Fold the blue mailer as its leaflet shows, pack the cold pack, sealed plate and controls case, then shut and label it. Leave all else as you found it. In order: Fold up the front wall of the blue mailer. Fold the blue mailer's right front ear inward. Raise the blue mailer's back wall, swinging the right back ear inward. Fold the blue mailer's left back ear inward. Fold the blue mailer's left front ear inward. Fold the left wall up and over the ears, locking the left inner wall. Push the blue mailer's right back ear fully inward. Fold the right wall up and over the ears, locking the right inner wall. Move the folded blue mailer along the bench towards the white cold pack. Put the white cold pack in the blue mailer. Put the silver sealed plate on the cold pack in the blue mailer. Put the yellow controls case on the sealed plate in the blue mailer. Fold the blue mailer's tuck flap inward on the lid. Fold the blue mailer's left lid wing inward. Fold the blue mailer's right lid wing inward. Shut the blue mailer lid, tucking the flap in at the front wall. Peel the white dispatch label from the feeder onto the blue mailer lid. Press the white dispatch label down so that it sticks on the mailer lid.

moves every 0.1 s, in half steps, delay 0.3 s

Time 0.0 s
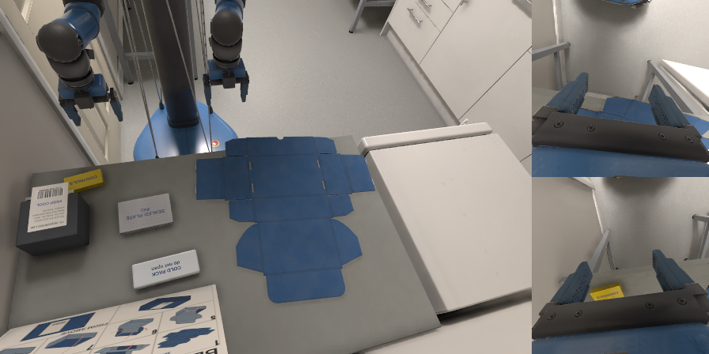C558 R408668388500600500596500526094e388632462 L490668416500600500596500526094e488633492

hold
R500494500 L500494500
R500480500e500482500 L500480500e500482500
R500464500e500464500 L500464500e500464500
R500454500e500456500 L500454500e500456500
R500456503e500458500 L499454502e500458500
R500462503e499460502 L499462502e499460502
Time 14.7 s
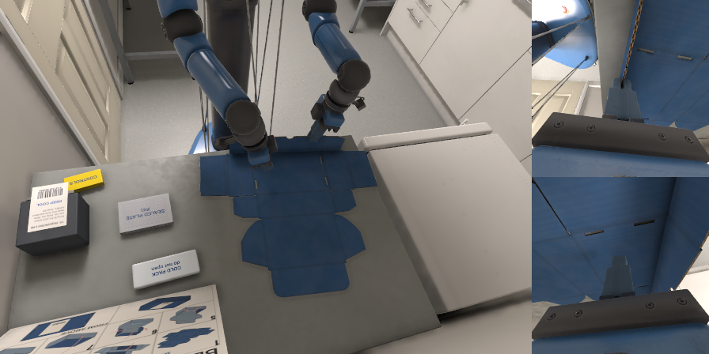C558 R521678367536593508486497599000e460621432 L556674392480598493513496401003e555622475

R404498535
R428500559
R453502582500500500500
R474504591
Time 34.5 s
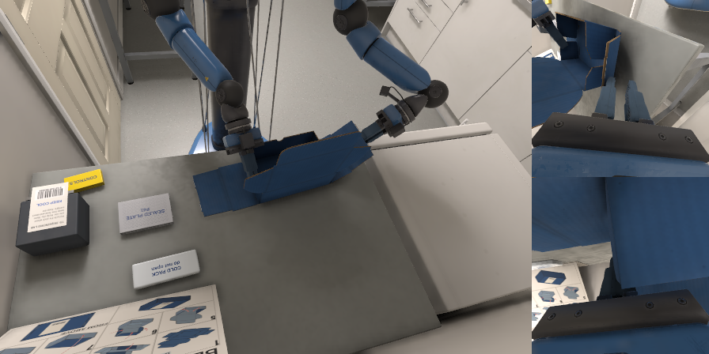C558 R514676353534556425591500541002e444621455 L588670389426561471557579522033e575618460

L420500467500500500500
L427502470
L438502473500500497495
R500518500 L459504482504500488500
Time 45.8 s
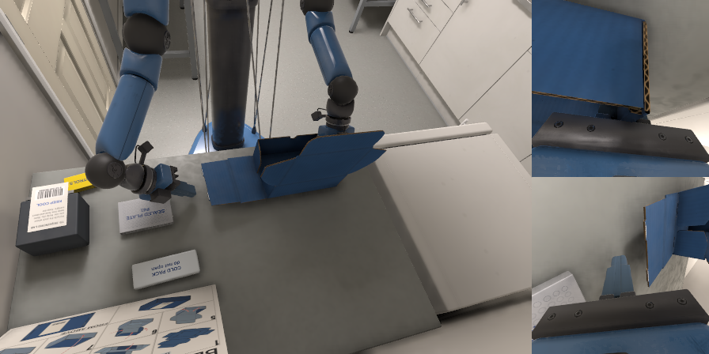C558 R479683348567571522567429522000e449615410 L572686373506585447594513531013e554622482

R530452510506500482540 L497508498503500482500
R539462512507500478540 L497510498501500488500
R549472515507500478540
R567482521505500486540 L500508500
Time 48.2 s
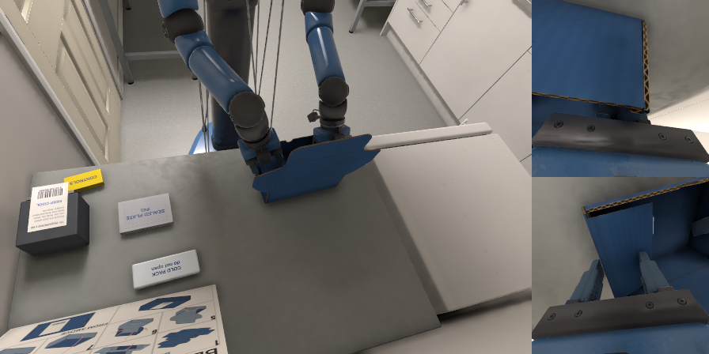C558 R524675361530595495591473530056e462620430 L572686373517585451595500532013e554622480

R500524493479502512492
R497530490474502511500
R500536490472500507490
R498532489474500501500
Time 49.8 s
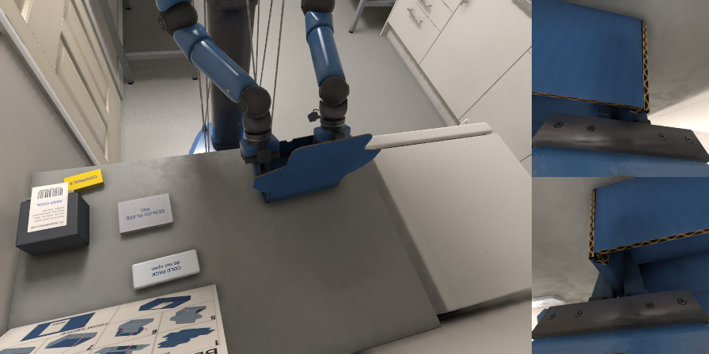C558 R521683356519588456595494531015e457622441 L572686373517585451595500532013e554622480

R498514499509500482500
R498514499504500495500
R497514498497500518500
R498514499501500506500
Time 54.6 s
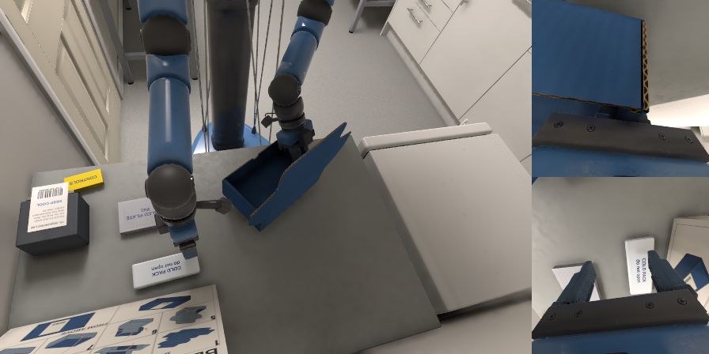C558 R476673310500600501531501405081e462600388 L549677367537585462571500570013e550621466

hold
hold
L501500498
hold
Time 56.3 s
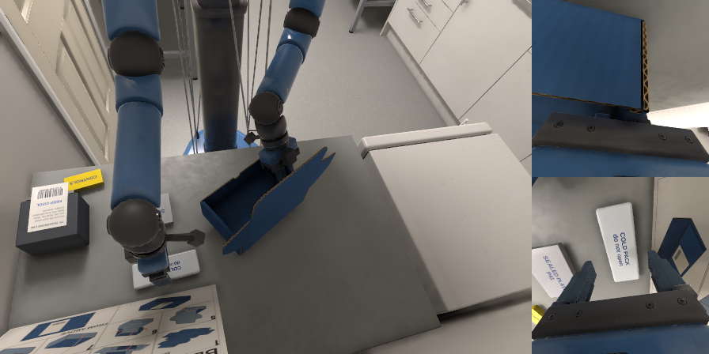C558 R463675294501600501530501405081e451601374 L537678350537585463572499569013e540621450

hold
hold
hold
hold
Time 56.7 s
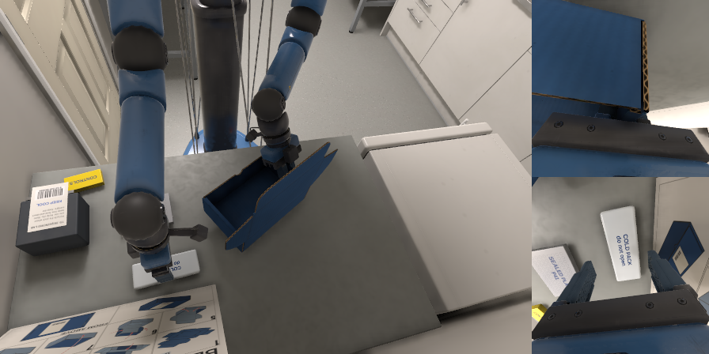C558 R465672298500600499530500405081e452601374 L539677354537585461572501569013e541621451

hold
R504494508499500502500
hold
R500500500
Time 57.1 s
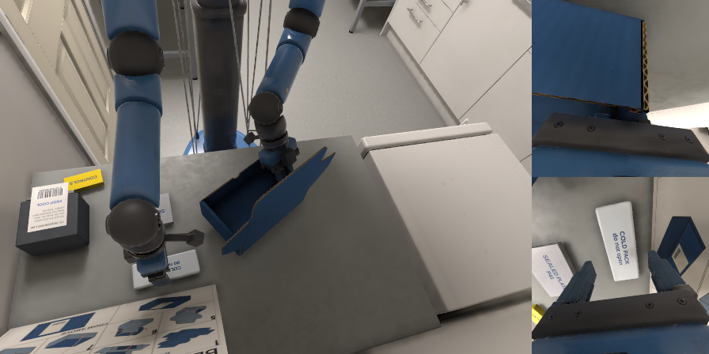C558 R463674295501600500530500405081e451601374 L537677351537585462572499569013e540621450

hold
hold
hold
L499514502
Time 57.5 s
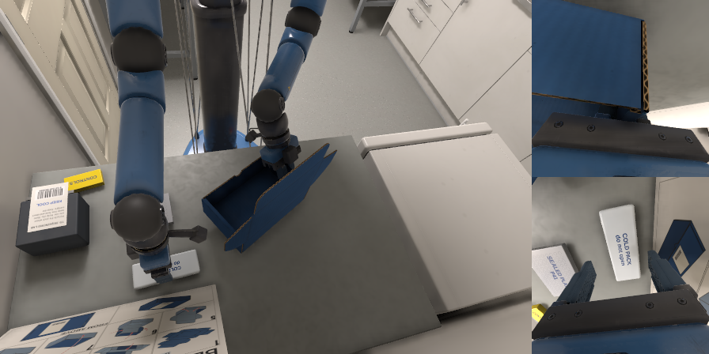C558 R464673297500600500530500405081e451601374 L539677353537585462572500569013e541621451

R505496504 L499530502
R503496502501500498500 L500538500
L504538498
L507528498
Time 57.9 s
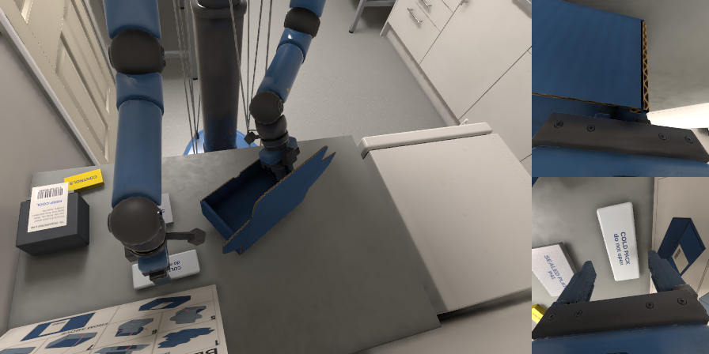C558 R464674296500600500530500405081e451601374 L538679352537585462572500569013e540621450

L506518495
R500500500 L507520498495498496500
L506528499495498494513
L506530499493500492500
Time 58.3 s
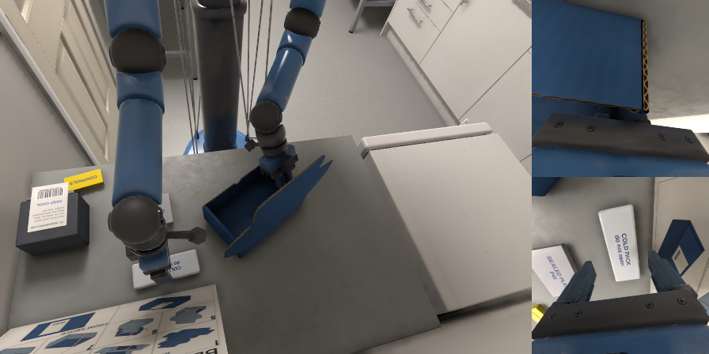C558 R464673296501600501530500405081e451600374 L539686352536585462572500569013e540621449

R502504494500500500500
L509530502496498492500
L509528502
hold
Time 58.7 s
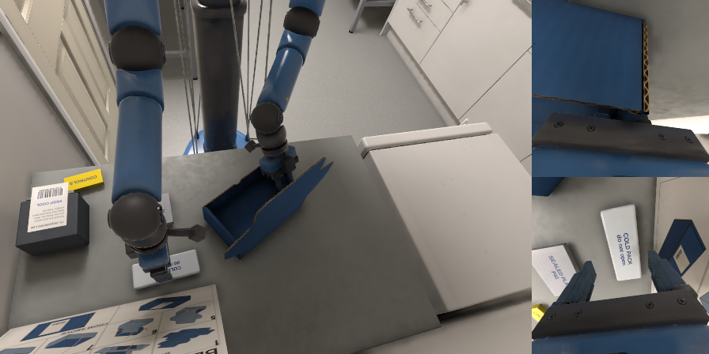C558 R464673297501600500530500405081e451600374 L539686351536585461572501569026e540621448

hold
hold
hold
hold
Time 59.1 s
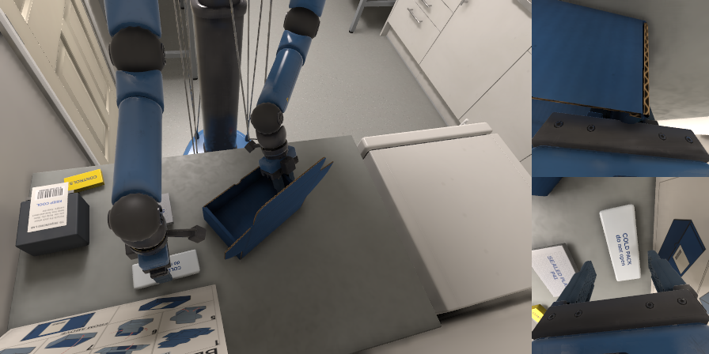C558 R464673297501600500530500405081e451600374 L538686351536585461572501569026e540621448

hold
R502504491
R500504490
R500504490
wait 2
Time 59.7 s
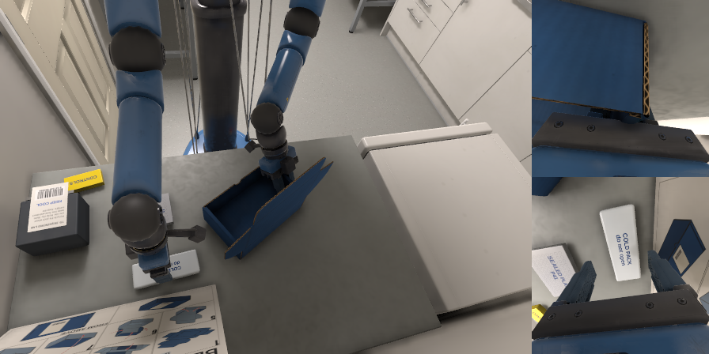C558 R464673297501600500530500405081e451600373 L538686351536585461572501569026e540621448

hold
R499538494500500500500 L504498505499498494500
R500570490 L498468513502498497500
R500572493498500499500 L486440515501498498500
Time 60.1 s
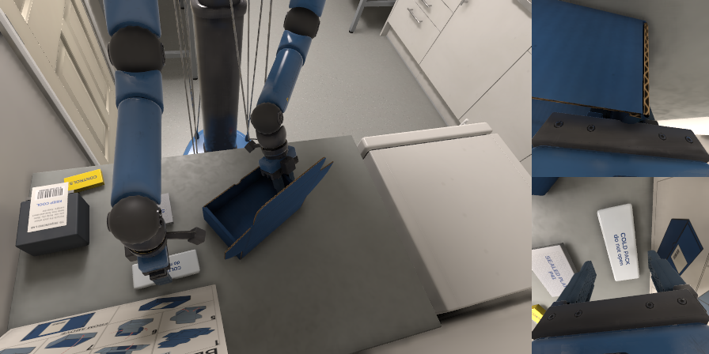C558 R464673296501600500530500405081e451600373 L538686351536585461572501569026e540621448

R501552496 L476430525502500501500
R499528502497502500500 L473428532502500501500
L473434532503500502500
R499500504 L483460520
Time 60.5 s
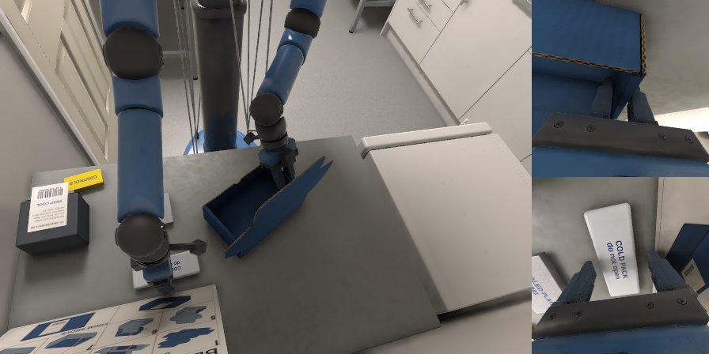C558 R464688294501600500530499405081e452593365 L536676354535587464572500569026e541621452

hold
hold
R501502498500500500473
hold
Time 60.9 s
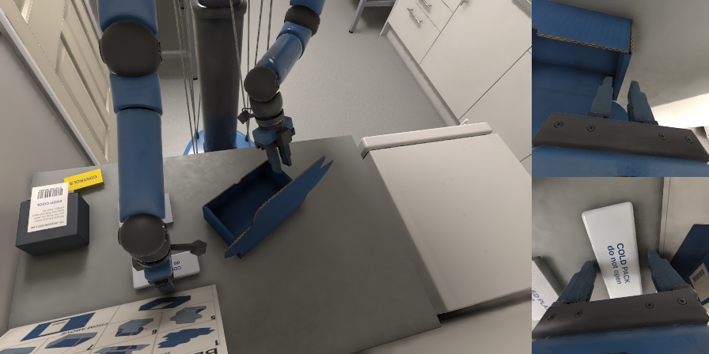C558 R464688295501600499529498404081e453591365 L532667359534587465572500569026e541622454

hold
hold
hold
hold
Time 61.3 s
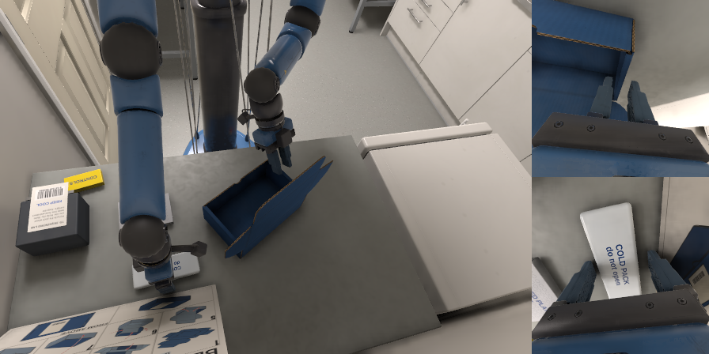C558 R464689294501600499529499404081e453592365 L532667358534587465572500569026e541622453

hold
hold
hold
hold
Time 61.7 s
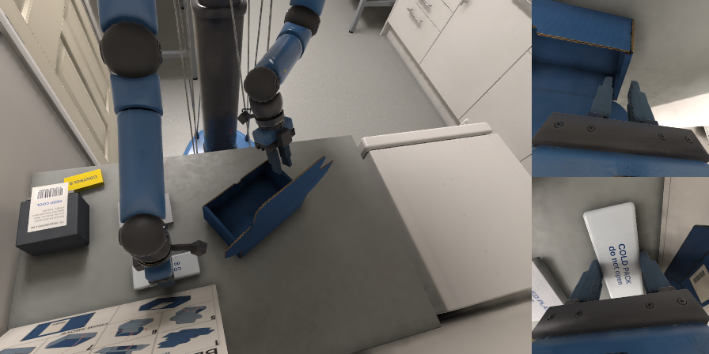C558 R464689295501600499529499404057e453592365 L532667359534587465572500569026e541622453

hold
R500500500
hold
L500498500
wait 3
L506478502500486523519
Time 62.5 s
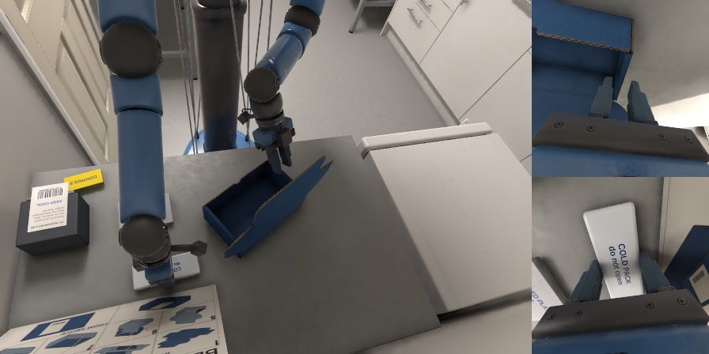C558 R464689295501600499529499404057e453592365 L532667359534587465572500569026e541622453

R500496500 L512456504501472546500
R502474501500498500500 L514456505502474544500
R505450504 L509468504500480533500
R506440509501496498500 L506472505501482526500
R509436512501494498500 L506470505502482527500
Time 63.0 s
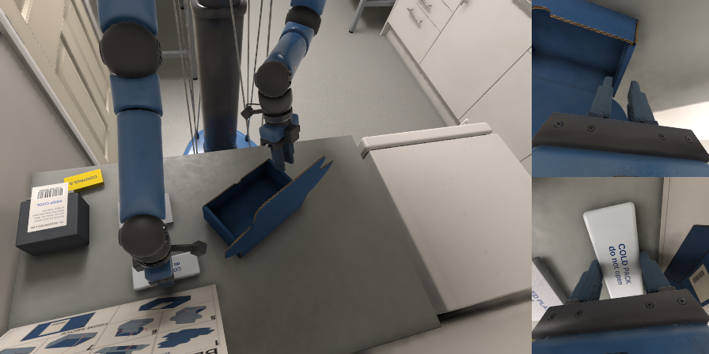C558 R464688295501600499529499404057e452594367 L534661359519593469561514578026e542622453

R528430529504486498500 L509462502501478538500
R554424551507476498500 L514456501501470548500
R575438567504472498500 L517452500500466553500
R588456576500472500500 L518452499502466554500
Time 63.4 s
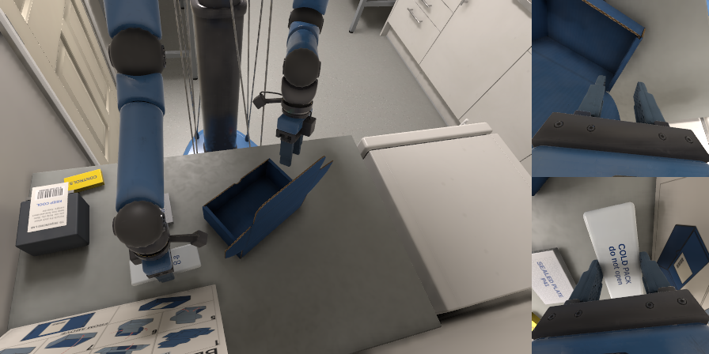C558 R466674297502600499533499406057e452602376 L535654360502596471545525586045e544621452

R593474583496476502500 L520452497502468554500
R593488583495480504500 L519454494502468554500
R595500577496480502500 L520456490502466554500
R600506573499480502500 L525458486502466554500
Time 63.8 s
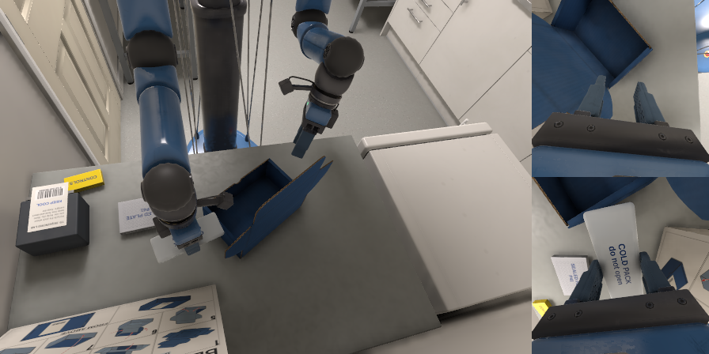C558 R483662312502600501551499414057e457610389 L539644359471590469509535593045e547621451

R605512567503482500500 L530460483501468556500
R602516557504482498500 L534460481501468556500
R569512535503488500500 L538460479502468554500
R526504512 L542462477502468554500
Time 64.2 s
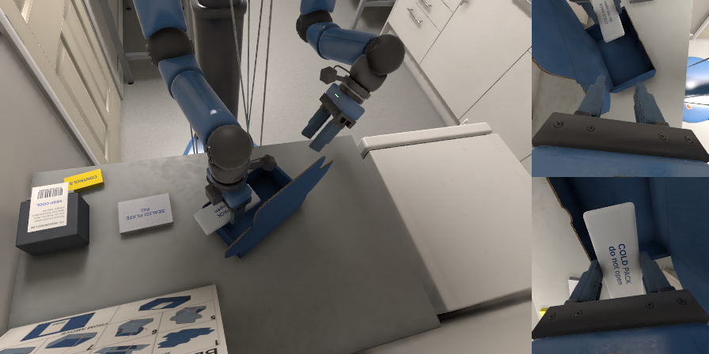C558 R501662327500600498562499422057e462613397 L543635358449576460476532592045e549621450

R502498501 L544464475501468556500
L544464475500468553500
L529476484500480533500
L511492496502492511500
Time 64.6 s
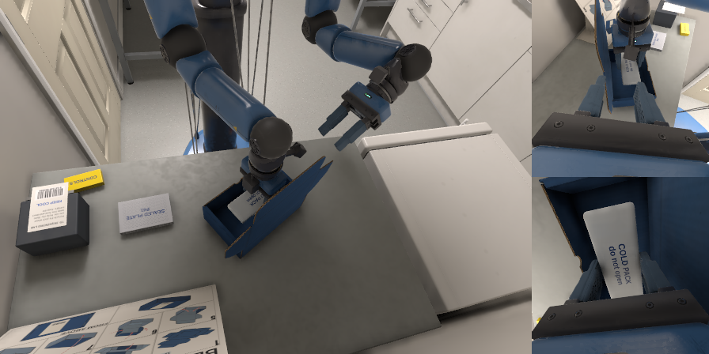C558 R516665335500600500569500427057e467612398 L553626352432548444441510580045e554621450

hold
hold
hold
hold
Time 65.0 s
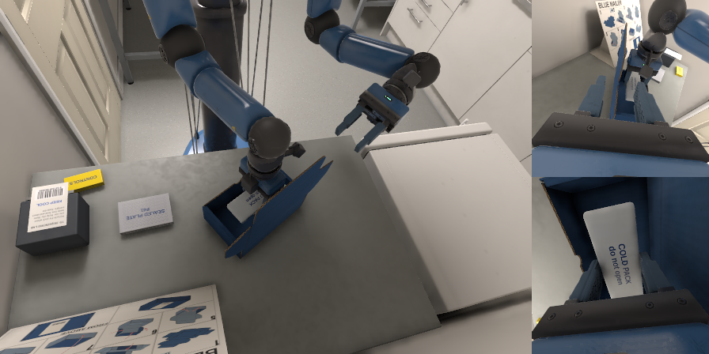C558 R515664335500600500569500427057e467612398 L559622349431534436431496572045e554621451

R499498502
R499496504
hold
hold
hold
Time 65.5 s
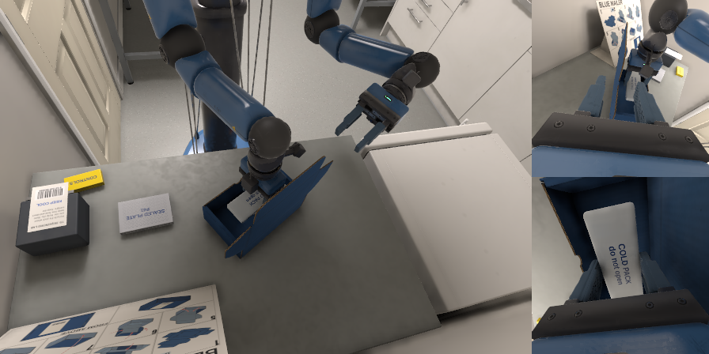C558 R515664335500600500569500427057e467612398 L558622349431534436431496572045e554621451

R499532502
R500566503
R499580504500498500500
R500576503
R499566502
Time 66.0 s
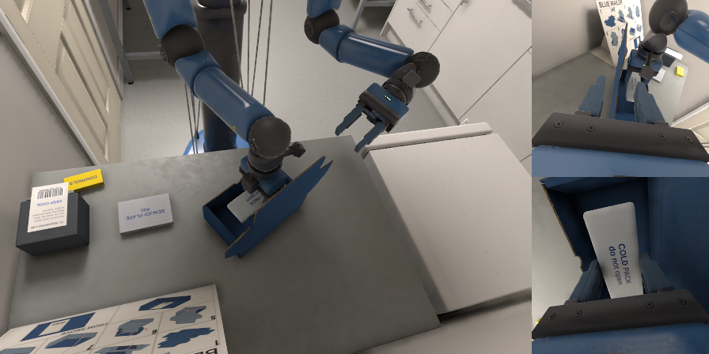C558 R515667335500600500569500427057e467612399 L559622350431534436431496572045e554621451

R499550502500500500514
R499526502
R502506501
R503498500498500499500
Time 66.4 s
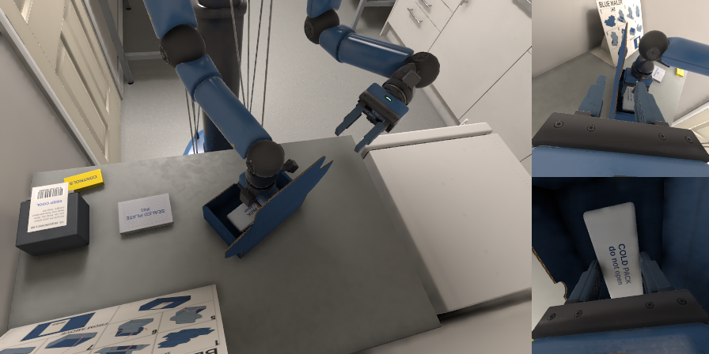C558 R515684336500600501569500428057e468612398 L559622349431534436431496572045e554621451

R500498500
hold
hold
hold
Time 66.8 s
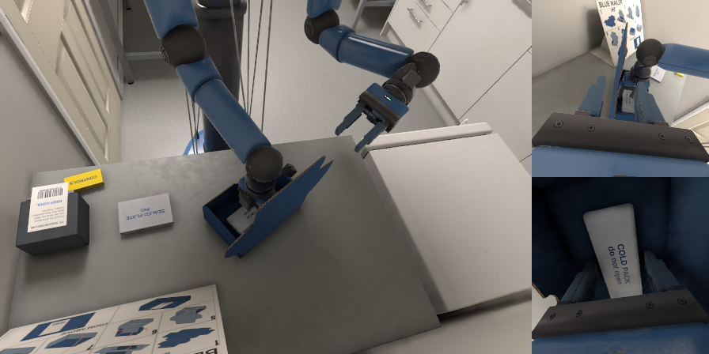C558 R515687336500600500569500428071e468611398 L559622350431534436431497572045e554621451

R500450500
R499402502500500500522
R493390500500502500500 L499498502
R484406501
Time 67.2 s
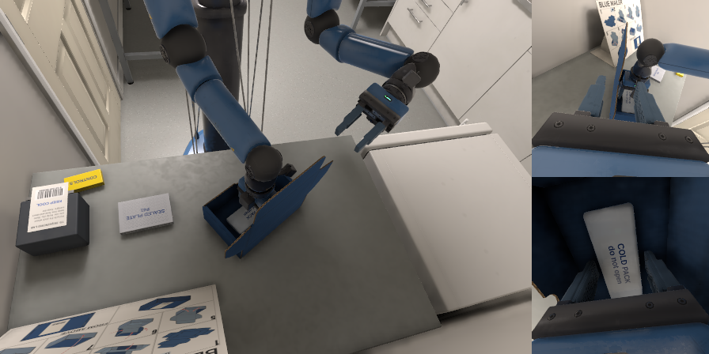C558 R515683336500600500569500428071e467612399 L559622349431534436431496572045e554621451

R468438496497506500500
R449468491494512501500
R418486489492516501500
R395494486487520500500
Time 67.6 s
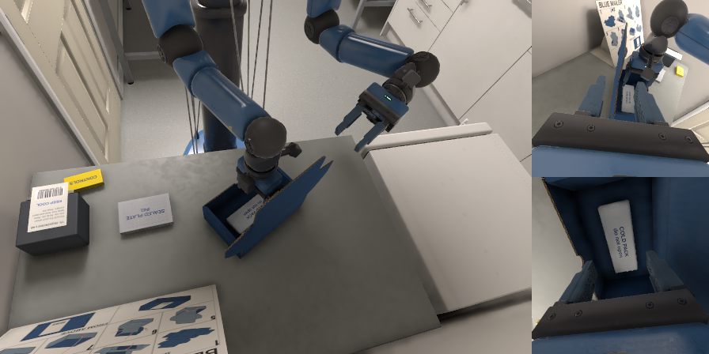C558 R513664336501600499568499427084e466613400 L558622350431534436431497572045e554621451

R383506489488522499500
R383514492494524498500
R384520495498524499500
R386524495501522498500
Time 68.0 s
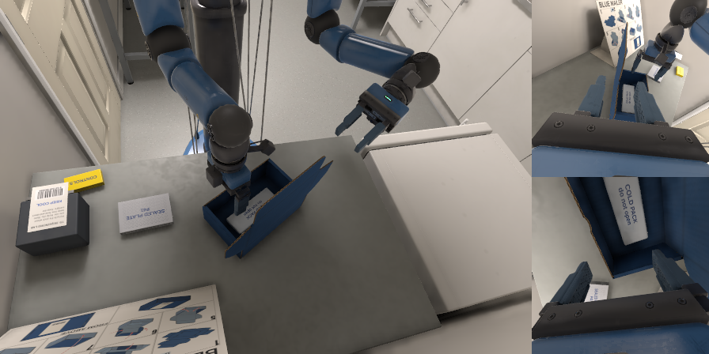C558 R491662333501600491556492418093e454618408 L558622349431534436431496572045e554621451

R386528495506520499500
R386530495510520500500
R386532495513522500500
R395530496513520500500
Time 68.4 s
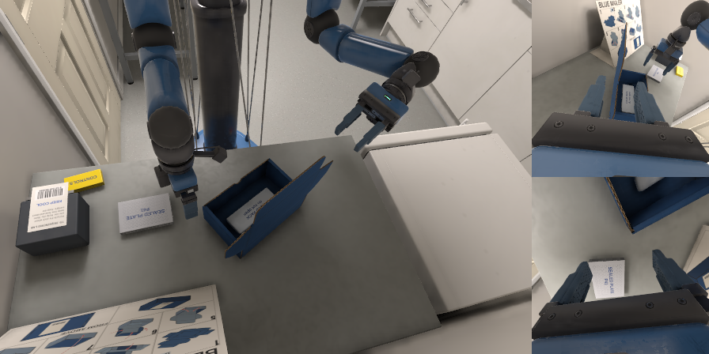C558 R466667331501600492541492409093e446620413 L558622350431534436431497572045e554621451

R436518499509512502500
R477506500
R498498499
hold
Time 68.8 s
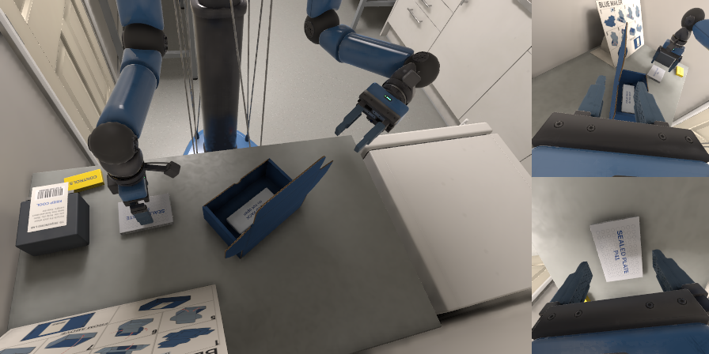C558 R446673331501600500529499404093e443620411 L558622349431534436431497572045e554621451

hold
hold
R500534500
R501566498
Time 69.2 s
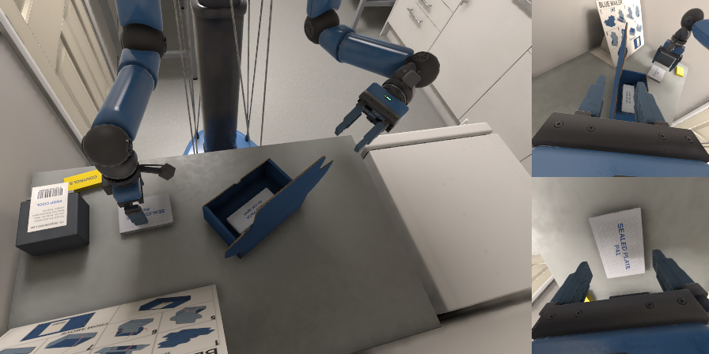C558 R445673330500600500529500404093e442619410 L559622350431534436431496572045e554621451

R501570498
R501556498
R502532501
hold
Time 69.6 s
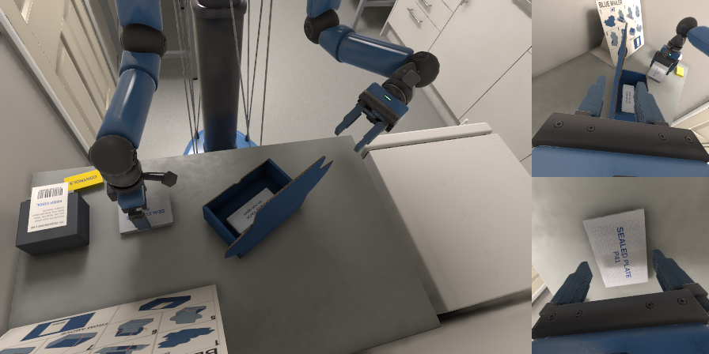C558 R445684330500600501529501404093e442619409 L558622350431534436431497572045e554621451

R499500502
R499500502498500499489
hold
R500498500500500500500
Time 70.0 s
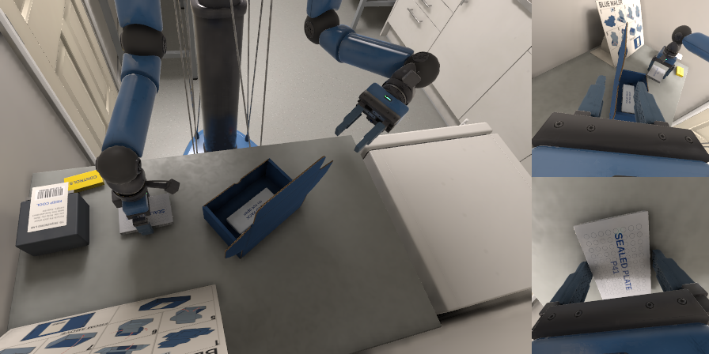C558 R445688330500600500529500404093e443619409 L558622350431534436431497572045e554621451

hold
hold
hold
R500500500500500500496
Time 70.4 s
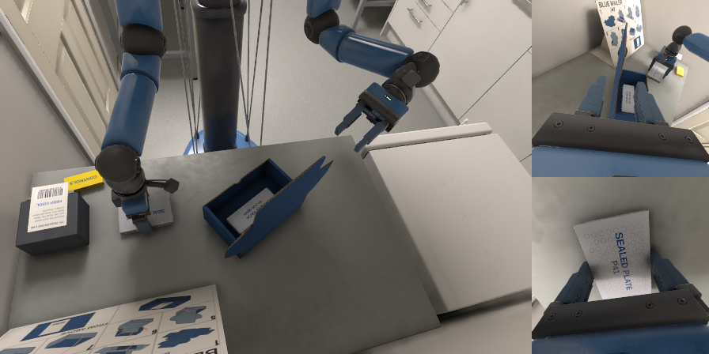C558 R445688330501600500529500404085e442619409 L558622350431534436431497572045e554621451

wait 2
R503450500
R512404501
R535402504499498494500
R561422506499496492500
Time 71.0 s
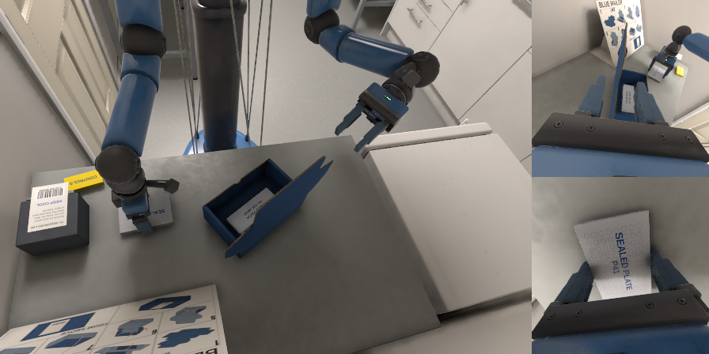C558 R445684330501600500529500404085e443619410 L558622349431534436431496572045e554621451

R585438507498488496500
R601452506498482499500
R611466506499478502500
R614478505499474502500
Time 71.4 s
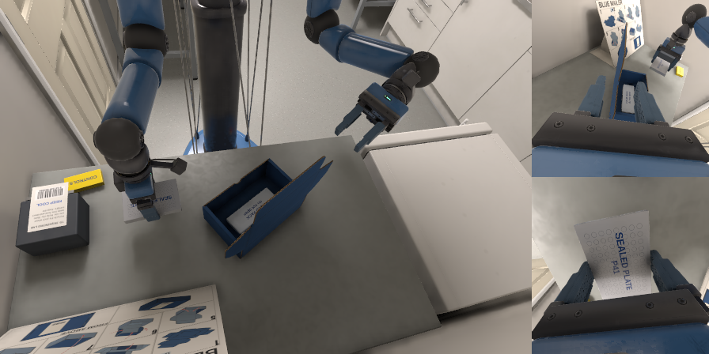C558 R455668331504600499531498405085e444620410 L558622350431534436431497572045e554621451

R614488508499474502500
R614494511499474502500
R614502511500474503500
R614506511502476501500
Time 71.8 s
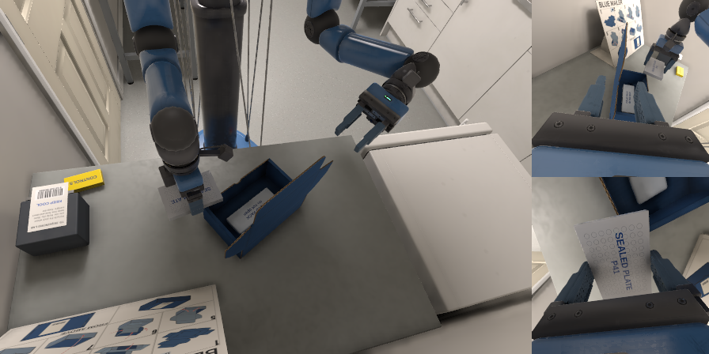C558 R482661333502600498549497413085e452618407 L558622349431534436431496572045e554621451

R614510511503476500500
R606512509503478500500
R565508507
R522502501500496500500
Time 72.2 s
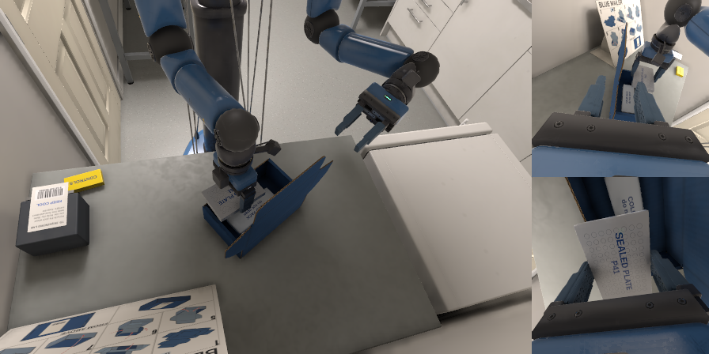C558 R507663335500600500565499424085e463614401 L558622350431534436431497572045e554621451

hold
hold
hold
R499500502
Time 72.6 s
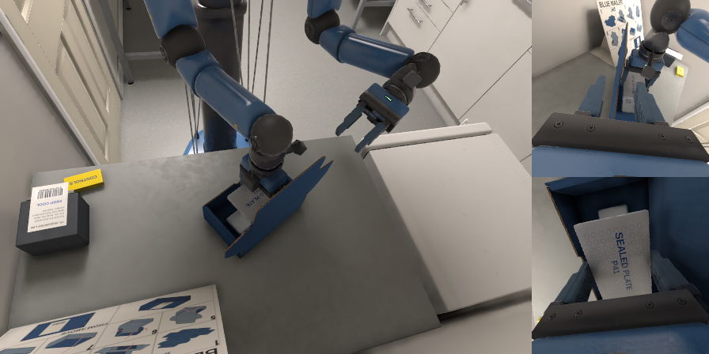C558 R516664336500600500569500428085e467612399 L559622349431534436431496572045e554621451

R500516500
R500544500
R500564500
R500570500
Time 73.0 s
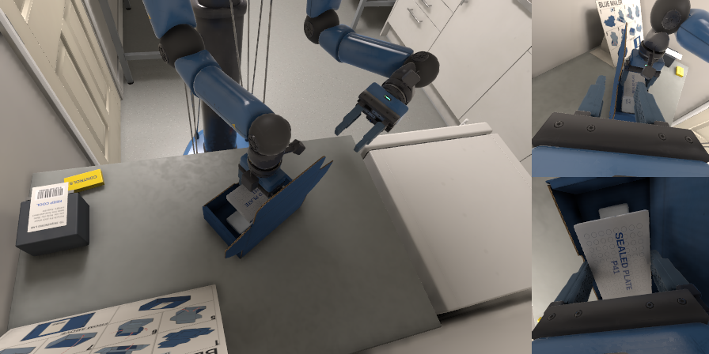C558 R515664336500600500569500428085e467612399 L558622350431534436431497572045e554621451

R500562500
R500546500
R499528502498500499510
hold
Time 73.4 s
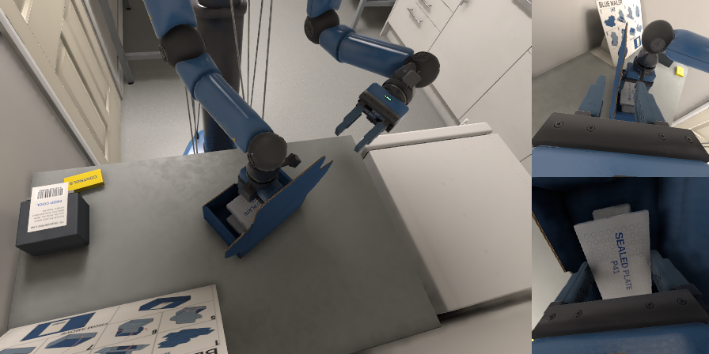C558 R515678336500600501569501428085e467612399 L558622350431534436431497572045e554621451

hold
R500498500
hold
hold
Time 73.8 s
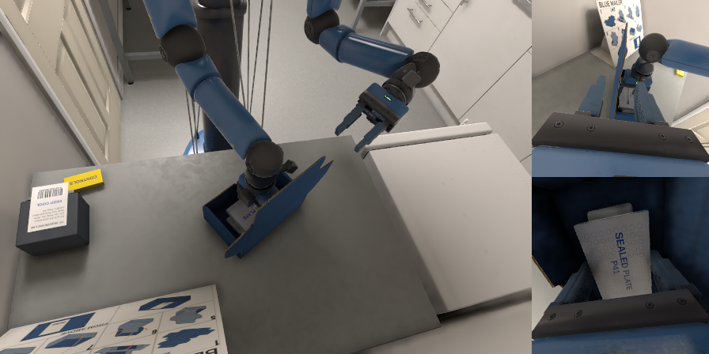C558 R515683336500600500569500428089e467612399 L558622350431534436431496572045e554621451

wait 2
R500448500
R499402502500500500473
R494404501500502500500
R487432500502504501500
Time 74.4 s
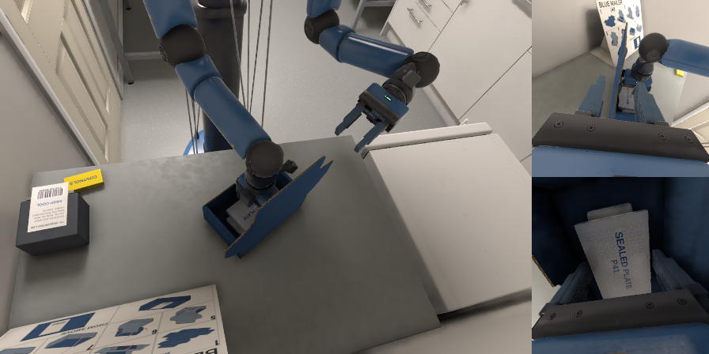C558 R515682336500600500569500428094e467612399 L558622349431534436431496572045e554621451

R457454500497512500500
R424472501496520499500
R398488509494524498500
R385498513492524497500
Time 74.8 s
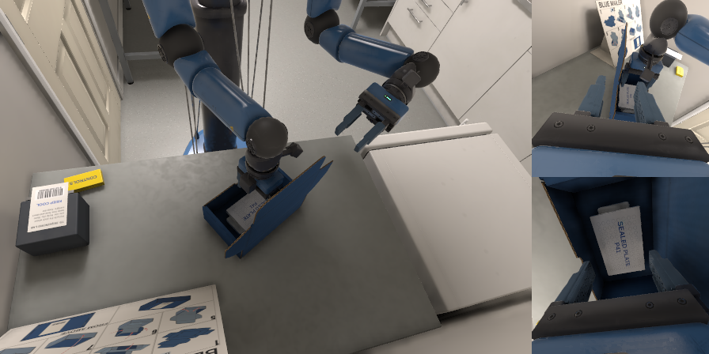C558 R513664336500600499567499426070e464614401 L558622350431534436431497572045e554621451

R380508517494520498500
R381512518497516500500
R384514518502512501500
R386516519502508501500
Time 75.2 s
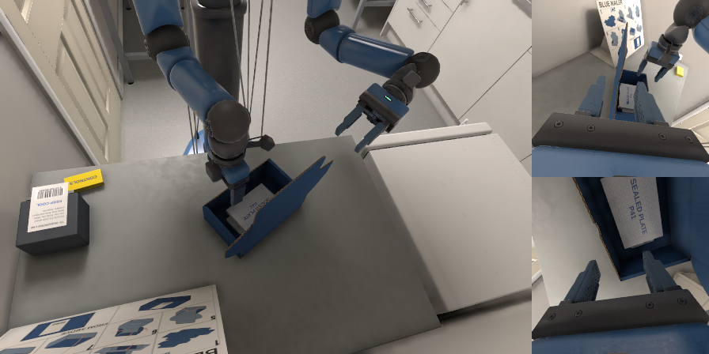C558 R491662338502600494554494416067e452619412 L558622349431534436431496572045e554621451

R384518518502506501500
R382518517502504504500
R381516518502504504500
R381516518503504502500
